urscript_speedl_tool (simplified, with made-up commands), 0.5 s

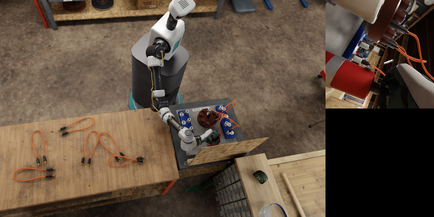R 495 1393 502, 94 16 -31, 33 -13 94, 0, tips 12 40 104, 18 61 111, 7 46 62, -10 44 56, -22 42 51. Base. Camera 2387, 9 89 45, 100 -10 0

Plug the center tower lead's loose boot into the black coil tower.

speedl(in_tool([-0.021, 0.006, -0.001, 0.02, 0.00, -0.09]), a=5)
rq_move(219)
set_thumb([-0.004, -0.051, 0.023])
set_index([-0.009, 0.053, 0.020])
set_middle([0.000, -0.002, 0.014])
set_ring([0.000, -0.003, 0.006])
set_little([0.000, -0.003, 0.007])
set_base([-0.001, 0.000, -0.002])
